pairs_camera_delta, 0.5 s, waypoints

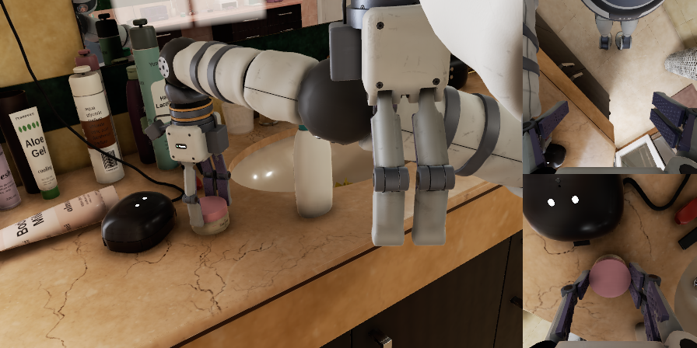R -88 50 738, 9 90 43, 38 -43 82, 60. L 106 17 364, 10 90 43, -12 44 -89, 120. Camera 1241, -10 -90 -43

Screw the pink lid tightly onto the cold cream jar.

R: position x=+0 y=+1 z=+1 rotation rx=+0.1 ry=+0.5 rz=-0.3 grip=+19 | L: position x=+0 y=+0 z=+0
